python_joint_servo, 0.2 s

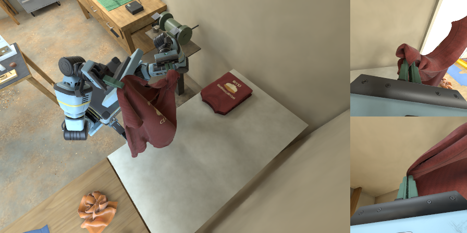R joints 167 13 -48 71 -128 92 -45, 487 -89 751, 97 21 -8, -10 10 -99, 2. L joints 133 34 -27 103 73 -85 27, 501 156 586, 77 -62 -16, -63 -78 -1, 5. Torso joints 333. Base. Camera 897 -256 1215, -34 34 -88, 79 61 -7
right.servo_j([2.920, 0.228, -0.841, 1.232, -2.233, 1.611, -0.780])
right.gripper.move(0.002)
left.servo_j([2.321, 0.585, -0.474, 1.805, 1.278, -1.491, 0.467])
left.gripper.move(0.005)
torso.move(0.333)
base.move(0.000, 0.000, 0.000)

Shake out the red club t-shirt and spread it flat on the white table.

right.servo_j([2.966, 0.157, -0.829, 1.119, -2.293, 1.607, -0.895])
right.gripper.move(0.000)
left.servo_j([2.231, 0.586, -0.458, 1.888, 1.301, -1.447, 0.477])
left.gripper.move(0.000)
